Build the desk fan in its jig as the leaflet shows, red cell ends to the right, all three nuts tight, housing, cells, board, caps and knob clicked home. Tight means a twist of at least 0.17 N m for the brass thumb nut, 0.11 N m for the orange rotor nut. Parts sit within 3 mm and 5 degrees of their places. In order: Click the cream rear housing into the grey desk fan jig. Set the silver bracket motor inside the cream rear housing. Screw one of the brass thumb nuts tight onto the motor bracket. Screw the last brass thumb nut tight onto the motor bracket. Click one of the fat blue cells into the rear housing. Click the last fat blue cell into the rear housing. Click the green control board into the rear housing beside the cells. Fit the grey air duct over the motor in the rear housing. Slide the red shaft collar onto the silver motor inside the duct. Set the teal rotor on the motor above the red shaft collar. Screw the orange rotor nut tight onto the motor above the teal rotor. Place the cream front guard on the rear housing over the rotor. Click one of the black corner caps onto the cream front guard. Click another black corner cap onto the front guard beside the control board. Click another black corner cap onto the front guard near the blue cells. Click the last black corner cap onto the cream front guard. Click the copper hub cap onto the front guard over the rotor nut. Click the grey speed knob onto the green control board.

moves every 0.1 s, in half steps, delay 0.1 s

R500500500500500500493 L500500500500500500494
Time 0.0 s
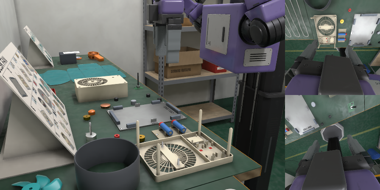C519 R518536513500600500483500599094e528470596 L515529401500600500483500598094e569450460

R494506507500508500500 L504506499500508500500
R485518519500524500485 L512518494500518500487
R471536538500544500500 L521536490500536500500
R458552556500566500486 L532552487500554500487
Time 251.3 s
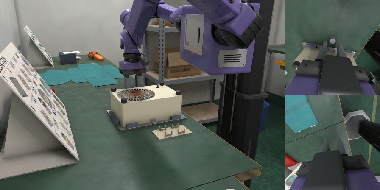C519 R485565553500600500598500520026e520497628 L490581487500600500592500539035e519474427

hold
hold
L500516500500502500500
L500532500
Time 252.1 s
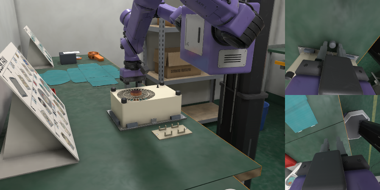C519 R485565553500600500598500520026e520497628 L490589487500600500592500538035e516478430

Le493510505
hold
hold
L500500500500500500466
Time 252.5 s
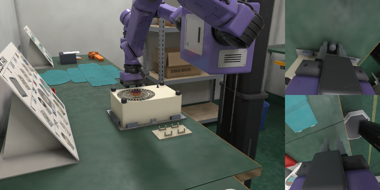C519 R485565553500600500598500520026e520496628 L490591487500600500592500538035e515479430

hold
hold
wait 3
L502478498500502500500
L507452495500504500500e521476480
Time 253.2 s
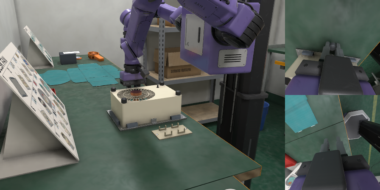C519 R485565553500600500598500520026e520496628 L490591487500600500592500538021e516479430

L521418488500514500500e540460460
L535398479500522500500e554452445
L549390474498530500500e564452435
L554398471498534500500
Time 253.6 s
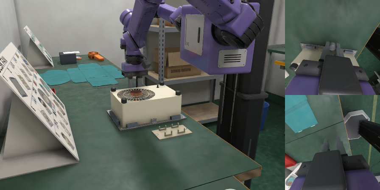C519 R485565553500600500598500520026e520496628 L494577485499600500595500530021e524471422

L552426471498532500500
L549456472500532498500
L559478468500536498500
L568486462498544500500
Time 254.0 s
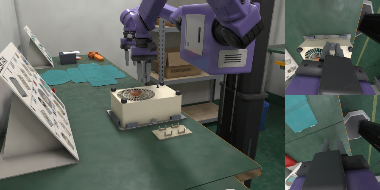C519 R485565553500600500598500520026e520497628 L502565480499600500599501513021e532467414

L566494464498540500500
L551500473498532500500
L528504486500518498500
hold
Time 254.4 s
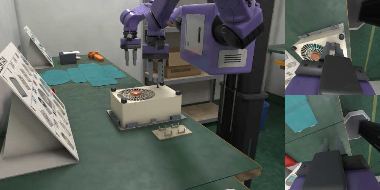C519 R486565553500600500598500520026e520497628 L513563475499600500600501490021e538468406

L502502498
hold
hold
hold
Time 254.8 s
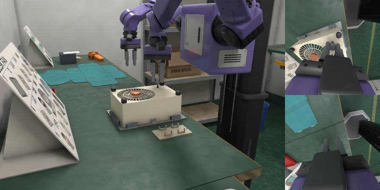C519 R485565553500600500598500520026e520497628 L514564474500600500599500487021e539468404

hold
L498508500
L500514500
L500520500e485510503
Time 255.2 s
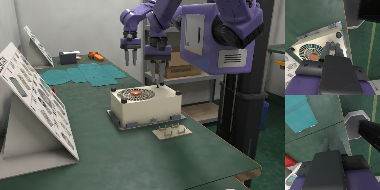C519 R485565553500600500598500520026e520497628 L514565474500600500599500487021e538469405

L500522500e485510503
L500522500e485510503
L500520500e487508505
L500520500
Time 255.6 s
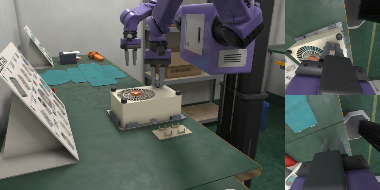C519 R485565553500600500598500520026e520496628 L514568474500600500599500487021e536470405

L500522500
L500530500
L500534500
L500526500
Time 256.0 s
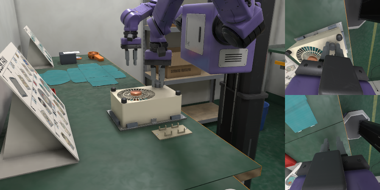C519 R486565553500600500598500520026e520496628 L514569474499600500599501487021e535470406

L500516498
L500504498
L500498498500500498510
L500496498
